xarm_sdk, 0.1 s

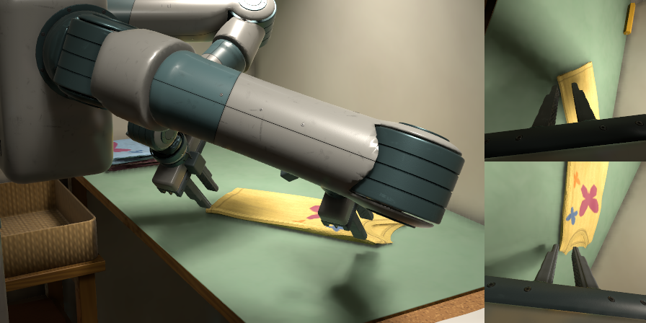R 564 -179 835, 59 40 -70, 60 36 72, 29. L 379 96 835, 58 40 -71, 60 37 71, 28. Base. Camera -209 -1188 1332, 44 85 -29, 89 -46 0
right.set_servo_cartesian([564.3, -178.9, 834.8, 134.3, -1.5, 122.8])
right.set_gripper_position(191)
left.set_servo_cartesian([378.6, 96.1, 835.4, 135.1, -1.4, 123.1])
left.set_gripper_position(188)
base.move(0.0, 0.0, 0.0)

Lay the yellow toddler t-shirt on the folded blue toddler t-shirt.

right.set_servo_cartesian([556.3, -176.8, 861.6, 140.9, -4.5, 118.0])
right.set_gripper_position(224)
left.set_servo_cartesian([389.7, 93.3, 866.8, 143.3, -4.6, 117.7])
left.set_gripper_position(221)
base.move(-0.2, 0.0, 0.0)
